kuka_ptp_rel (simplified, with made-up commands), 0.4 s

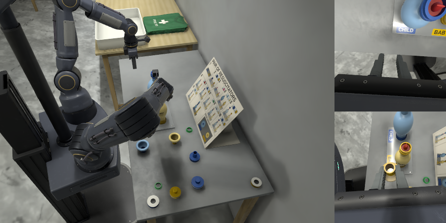R joints 35 30 58 120 -18 33 -52, 388 -32 985, 9 61 -79, 99 -14 0, 20. L joints -9 17 -22 107 -16 54 -17, 413 305 959, 0 0 -100, -26 -96 0, 27. Torso joints 507. Base. Camera 94 -796 1749, 30 63 -72, 90 -44 -1

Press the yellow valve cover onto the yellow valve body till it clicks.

R: PTP_REL {A1 -17.97, A2 7.13, A3 -10.37, A4 -11.65, A5 -5.76, A6 0.86, A7 10.13}
R: GRIP(8.6)
L: PTP_REL {A1 8.35, A2 0.47, A3 -1.91, A4 -2.03, A5 2.12, A6 -1.78, A7 -9.98}
